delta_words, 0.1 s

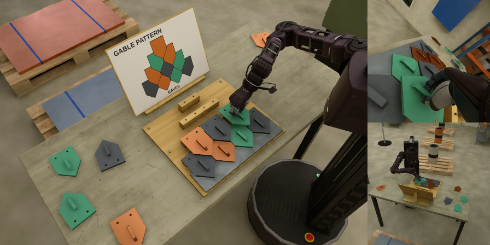R 203 986 755, -2 100 1, -77 -1 -63, 7, tips 13 30 103, 20 51 105, 5 51 104, -9 35 48, -18 35 43. Base. Camera 1055, -2 81 58, 100 2 0

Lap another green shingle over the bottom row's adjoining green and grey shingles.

R down 7 tipaway 0 close 7t501511496i499493498m500495498r500500500l500499501
